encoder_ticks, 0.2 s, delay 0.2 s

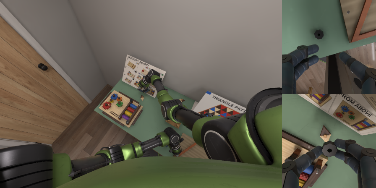R joints -3 27 51 41 -76 88, 616 -124 129, 0 1 -100, -8 -100 -1, 20, tips 0 -20 145, 12 18 146, -12 17 146. L joints -78 9 74 40 -76 96, 105 -233 114, 0 0 -100, -91 -42 0, 38, tips 0 28 146, 12 -27 146, -12 -27 146. Torso joints 837. Base. Camera 98 -11 1025, 48 -8 -87, -16 -99 0
2016,2352,2632,2518,1182,3049,20,0,-20,145,12,18,146,-12,17,146,1156,2153,2891,2502,1178,3142,38,0,28,146,12,-27,146,-12,-27,146,837,0,0,2048

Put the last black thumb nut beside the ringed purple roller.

2016,2352,2632,2518,1182,3049,5,0,-7,141,12,9,143,-12,7,142,1189,2161,2813,2512,1285,3161,38,0,28,146,12,-26,146,-12,-27,146,837,0,0,2048
